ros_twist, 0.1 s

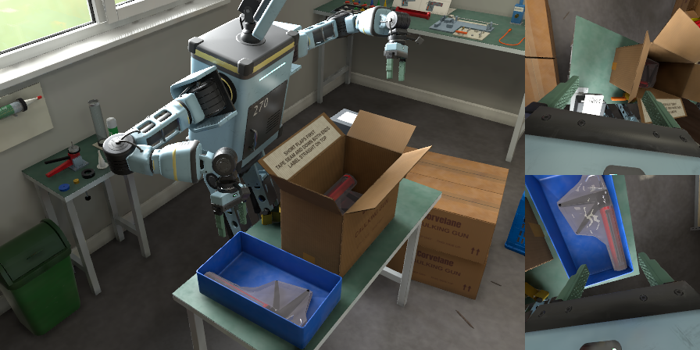R 262 -480 284, 19 -19 -96, -9 -98 17, 86. L 423 395 462, 22 -42 -88, -10 -91 41, 110. Base. Camera 1005 -1401 1293, -46 68 -57, 84 54 -3

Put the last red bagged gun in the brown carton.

right_twist: {linear: {x: -0.059, y: -0.005, z: -0.225}, angular: {x: -0.22, y: 0.17, z: 0.03}}
right_gripper: {position: 0.086}
left_twist: {linear: {x: 0.000, y: 0.000, z: 0.000}, angular: {x: 0.00, y: 0.00, z: 0.00}}
left_gripper: {position: 0.110}
cmd_vel: {linear: {x: 0.000, y: 0.000}, angular: {z: 0.00}}
